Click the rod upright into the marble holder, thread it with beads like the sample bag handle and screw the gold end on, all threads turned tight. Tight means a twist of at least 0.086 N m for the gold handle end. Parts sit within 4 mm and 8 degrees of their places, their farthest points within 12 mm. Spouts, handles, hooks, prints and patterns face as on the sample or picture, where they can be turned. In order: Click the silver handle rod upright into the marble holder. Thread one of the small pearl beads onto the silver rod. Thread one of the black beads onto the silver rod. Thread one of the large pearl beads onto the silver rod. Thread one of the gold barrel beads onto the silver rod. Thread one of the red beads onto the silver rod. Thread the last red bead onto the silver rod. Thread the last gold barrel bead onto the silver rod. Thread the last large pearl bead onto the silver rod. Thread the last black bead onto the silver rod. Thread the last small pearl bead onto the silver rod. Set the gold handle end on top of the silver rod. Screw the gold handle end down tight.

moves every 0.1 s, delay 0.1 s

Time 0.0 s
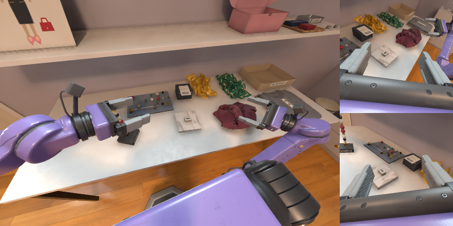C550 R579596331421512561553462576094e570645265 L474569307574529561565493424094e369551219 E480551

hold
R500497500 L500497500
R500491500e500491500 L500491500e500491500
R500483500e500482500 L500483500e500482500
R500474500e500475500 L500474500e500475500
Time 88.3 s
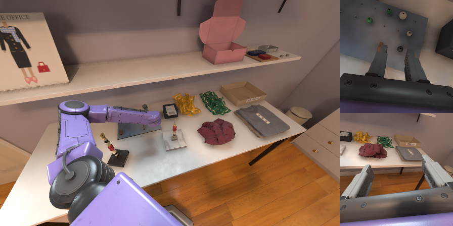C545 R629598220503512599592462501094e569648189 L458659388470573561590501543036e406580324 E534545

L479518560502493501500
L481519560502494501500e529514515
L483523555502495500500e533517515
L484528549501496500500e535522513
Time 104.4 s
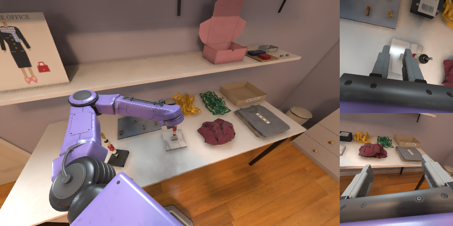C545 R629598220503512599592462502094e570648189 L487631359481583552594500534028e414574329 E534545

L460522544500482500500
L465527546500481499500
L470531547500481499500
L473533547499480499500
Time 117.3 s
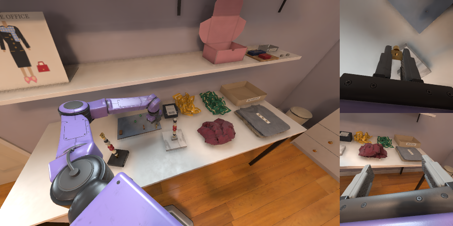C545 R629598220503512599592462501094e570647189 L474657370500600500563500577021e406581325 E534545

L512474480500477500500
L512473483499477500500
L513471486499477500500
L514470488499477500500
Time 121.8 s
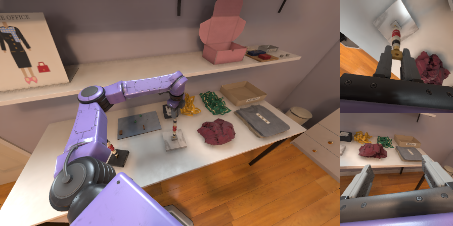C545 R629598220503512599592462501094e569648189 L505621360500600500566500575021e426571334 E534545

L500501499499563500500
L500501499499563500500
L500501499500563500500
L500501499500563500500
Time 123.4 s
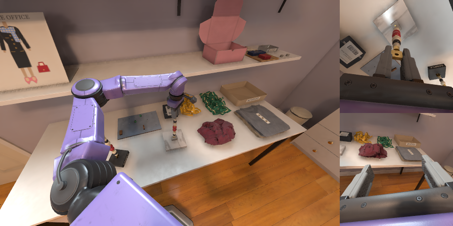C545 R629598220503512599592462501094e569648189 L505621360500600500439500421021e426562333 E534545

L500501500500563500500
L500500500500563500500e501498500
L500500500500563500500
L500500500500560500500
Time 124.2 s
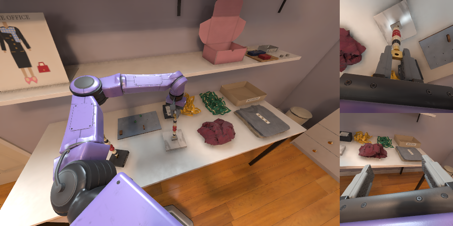C545 R629598220503512599592462501094e569648189 L505621360500600500409500540021e426560332 E534545

L500500500500500500500
hold
L500500500
L500500500500496500500
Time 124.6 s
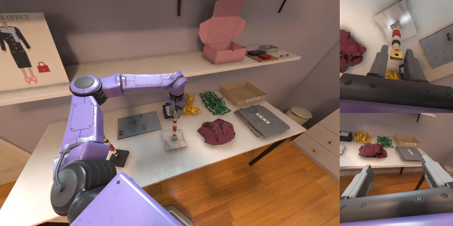C545 R629598220503512599592462501094e569648189 L505621360500600500409500541033e426560332 E534545

L500500500500478500500
L500500500500458500500
L500500500500443500500
L500500500500437500500
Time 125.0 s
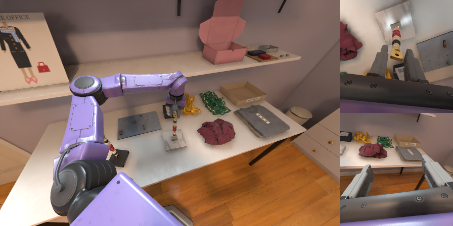C545 R629598220503512599592462501094e569648189 L505621360500600500401500511033e426560332 E534545

L500500500500436500500e498507501
L500500500500436500500
L499500500500436500500
L499500500500436500500
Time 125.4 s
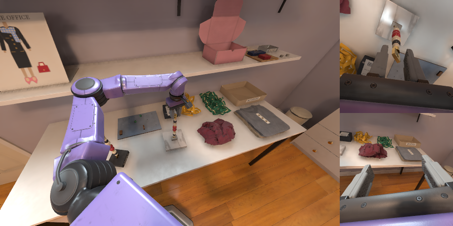C545 R629598220503512599592462501094e569648189 L505621360500600500422500438033e426562333 E534545

L500499500501436500500
L500500500500436500500
L500500500500436500500
L500500500500436500500e499507501
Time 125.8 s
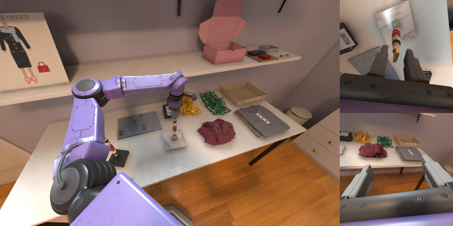C545 R629598220503512599592462501094e569648189 L505621360500600500488500401033e426564333 E534545

L500500500500436500500
L500500500500436500500
L500500500500436500500
L500500500500436500500
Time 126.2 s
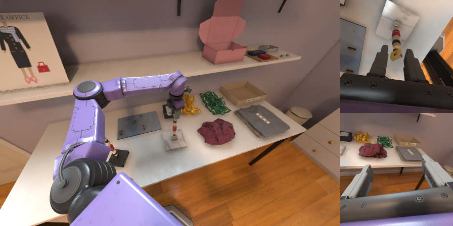C545 R629598220503512599592462501094e569648189 L505621360500600500554500416033e426565333 E534545

L500500499500436500500e499508501
L500499500500436500500
L500500500500436501500
L500500500500436501500
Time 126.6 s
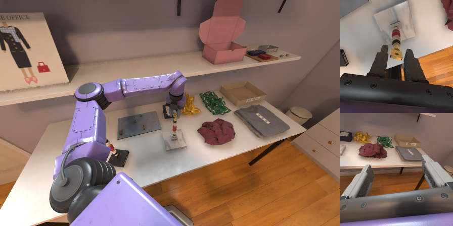C545 R629598220503512599592462501094e569648189 L505621360500600500598500479033e425568334 E534545

L500500500500436500500
L500500500500436500500
L500500500500436500500
L500500500500439500500
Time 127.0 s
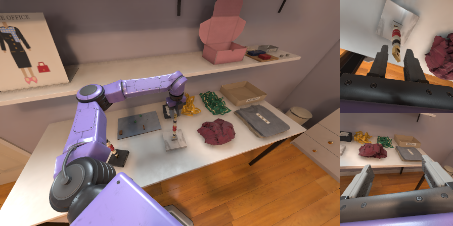C545 R629598220503512599592462501094e569648189 L505621360500600500584500554033e425569334 E534545

L500500500500457500500
hold
hold
hold
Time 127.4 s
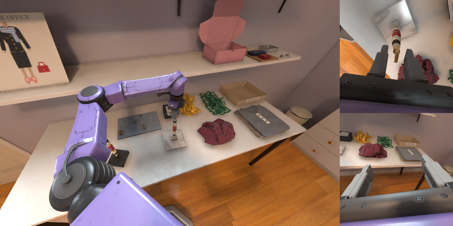C545 R629598220503512599592462501094e569648189 L505621360500600500542500591033e425571334 E534545

hold
L500500500500500500467
hold
hold
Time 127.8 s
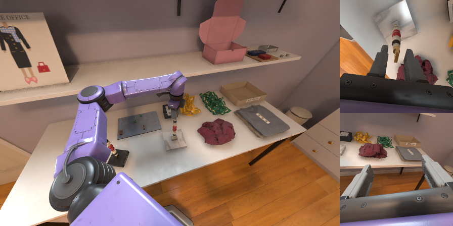C545 R629598220503512599592462501094e569648189 L505621360500600500541500591019e425571334 E534545

hold
hold
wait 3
L500500499500522500500e500501500
L500500499500544500500
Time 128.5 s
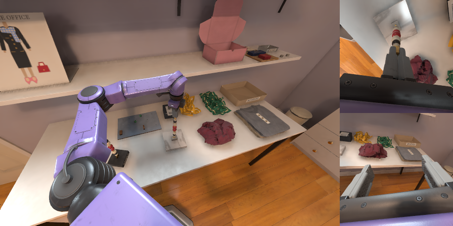C545 R629598220503512599592462501094e569648189 L505621360500600500542500591005e425571334 E534545

L500500500500560500500
L500500500500564500500
L500500499500565500500
L500500499500565500500
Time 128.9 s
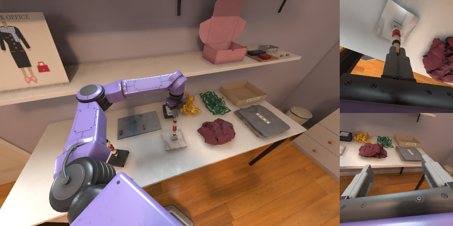C545 R629598220503512599592462501094e570648189 L505621360500600500591500542005e426569334 E534545

L500500500500564500500
L500500500500564500500
L500500500500565500500e501497500
L500500499500565500500
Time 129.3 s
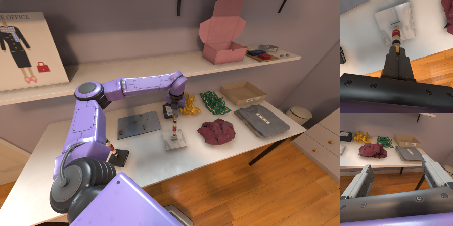C545 R629598220503512599592462501094e570648189 L505621360500600500590500456005e426566334 E534545

L500500500500565500500
L500500500500565500500
L500500500500565500500
L500500499500564500500
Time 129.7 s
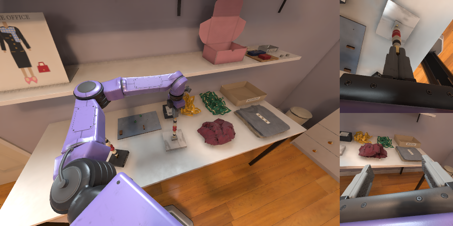C545 R629598220503512599592462501094e569648189 L505621360500600500540500409005e426565333 E534545

L500500500500564500500
L500500500500565500500
L500500500500565500500e499497499
L500500499500565500500
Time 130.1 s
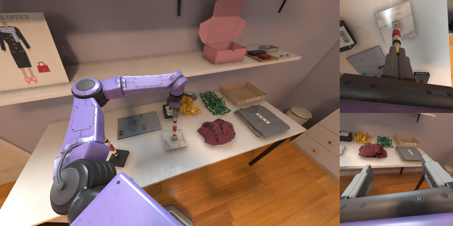C545 R629598220503512599592462501094e569648189 L505621360500600500463500407005e426563333 E534545

L500500500500565500500
L500500500500565500500
L500500500500564500500
L500500499500564500500
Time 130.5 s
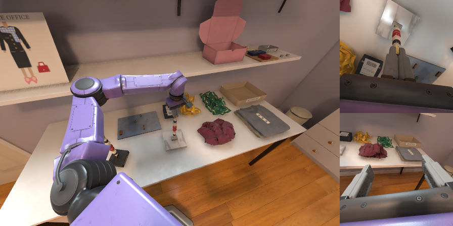C545 R629598220503512599592462501094e569648189 L505621360500600500405500470005e426561332 E534545

L500500500500565500500e501499500
L500500500500561500500
L500500500500543500500
L500500499500522500528
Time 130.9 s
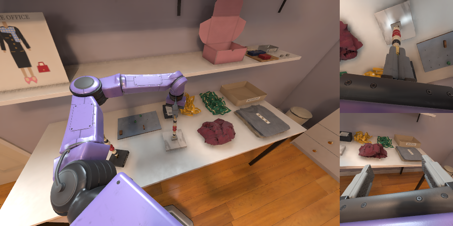C545 R629598220503512599592462501094e569648189 L505621360500600500406500535005e426560332 E534545

hold
hold
hold
L500500500500496500500
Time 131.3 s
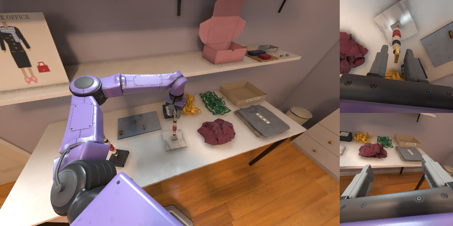C545 R629598220503512599592462501094e569648189 L505621360500600500411500546033e426560332 E534545

L500500500500478500500
L500500500500458500500
L500500500500443500500
L499500500500438500500
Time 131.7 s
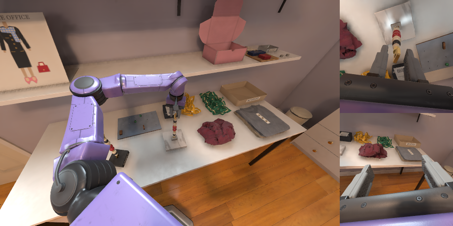C545 R629598220503512599592462501094e569648189 L505621360500600500401500516033e426560332 E534545

L499500500500437500500
L500500500500436500500
L500500500500436500500
L500500500500436500500e498507501
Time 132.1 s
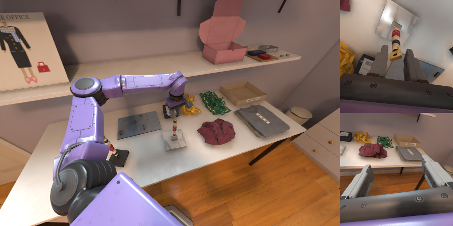C545 R629598220503512599592462501094e569648189 L505621360500600500418500442033e426561333 E534545

L500500500500437500500
L500500500500437500500
L500500501500437500500
L500500500500437500500
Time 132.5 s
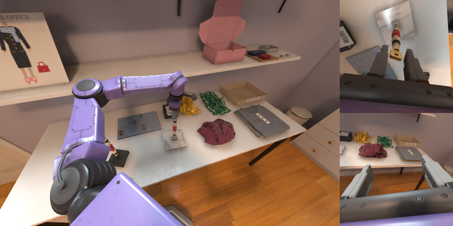C545 R629598220503512599592462501094e569648189 L505621360500600500482500402033e426563333 E534545

L500500500500436500500
L500500500500436500500
L500500500500437500500e499508501
L500500500500437500500
